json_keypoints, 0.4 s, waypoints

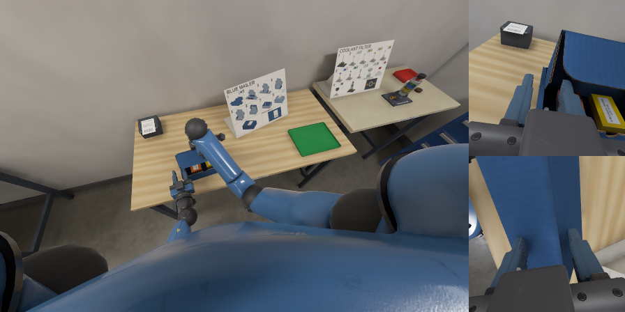R 508 64 194, 23 4 -97, 96 17 24, 56. L 443 193 137, 97 18 -14, 19 -98 0, 36. Base. Head -10 60. Camera 96 -12 826, 49 -9 -87, -18 -98 0
{"right": {"points": [480.2, 58.7, 310.6, 471.5, 57.4, 185.0, 544.4, 70.6, 202.9]}, "left": {"points": [326.1, 171.1, 154.1, 448.1, 165.7, 137.2, 437.6, 220.8, 136.9]}, "base": [0.0, 0.0, 0.000], "head": [-0.179, 1.051]}

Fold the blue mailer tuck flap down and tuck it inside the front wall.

{"right": {"points": [503.3, 62.3, 298.8, 483.1, 58.2, 174.6, 557.2, 71.7, 185.4]}, "left": {"points": [309.1, 227.8, 165.5, 431.2, 232.2, 148.9, 414.5, 283.9, 134.8]}, "base": [-0.3, 0.8, -0.001], "head": [-0.178, 1.050]}
